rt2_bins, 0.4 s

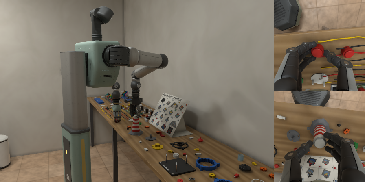R 396 69 147, -1 -1 -100, 9 100 -1, 41, tips 0 -28 146, 23 21 145, 0 30 147, -23 22 146. L 434 423 20, 0 -1 -100, 41 91 -1, 31, tips 0 20 143, 23 -17 144, 0 -29 147, -23 -16 144. Base. Camera -599 -1323 602, 58 80 -15, 81 -59 -1

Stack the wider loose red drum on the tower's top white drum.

0 126 104 153 128 128 148 145 128 124 128 128 135 129 128 129 128 128 134 129 128 127 149 128 128 128 224 128 132 132 128 127 130 128 133 127 128 127 130 128 128 128
